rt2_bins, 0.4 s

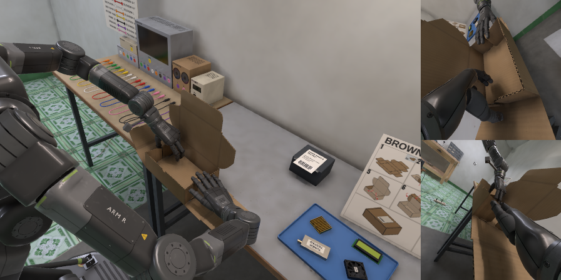R 428 -249 797, 13 52 -85, 20 82 53, 29, tips 55 104 75, 27 142 98, 5 153 103, -18 145 96, -41 123 85. L 473 7 835, 17 5 -98, -26 97 0, 76, tips 15 1 124, 24 -90 126, 7 -90 125, -10 -41 65, -21 -39 59. Base. Camera -13 -678 1555, 57 55 -61, 72 -69 6

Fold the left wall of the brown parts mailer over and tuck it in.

0 128 128 128 128 128 128 218 128 128 128 128 128 128 128 128 128 127 129 128 129 128 127 126 129 154 128 128 128 50 128 126 128 128 128 128 128 128 128 128 128 128 128 128 128 128 128 128
